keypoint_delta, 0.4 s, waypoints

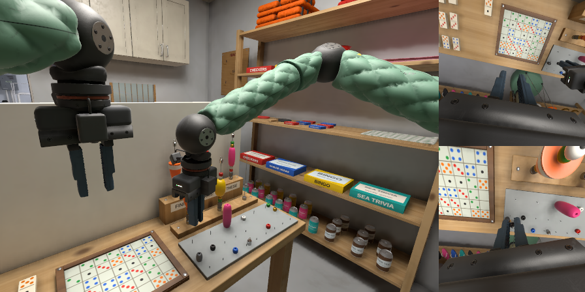R -48 296 445, 0 100 0, 53 0 85, 11. L -189 144 300, 0 100 0, 77 0 63, 24. Camera 401, 1 25 97, 100 -3 0

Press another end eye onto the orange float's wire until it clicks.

R493440519515500507487500495 L500500500
